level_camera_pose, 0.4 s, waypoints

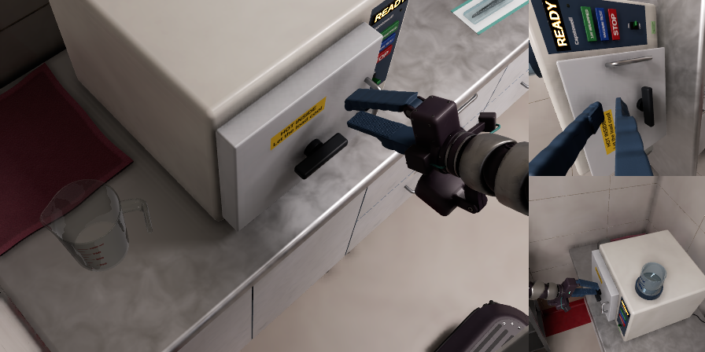R 168 858 599, -61 47 63, 33 88 -34, 25. Camera 2009, 2 87 50, 100 -2 0
R542714400439547563533588466025

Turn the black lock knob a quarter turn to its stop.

R540731391428525565518597483042
